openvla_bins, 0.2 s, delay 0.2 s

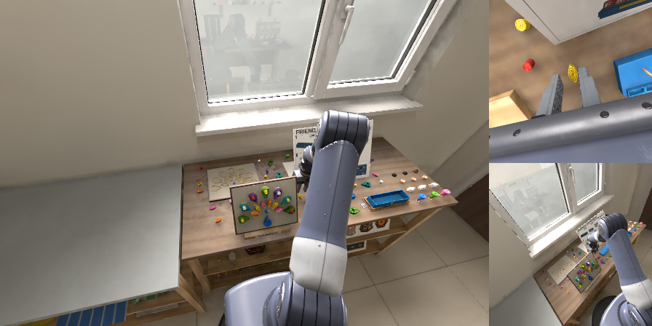R 273 127 913, 0 70 71, 99 -9 9, 24. Base. Camera 785, 0 -71 -71

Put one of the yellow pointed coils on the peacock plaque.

128 135 135 128 128 128 56 128 128 128
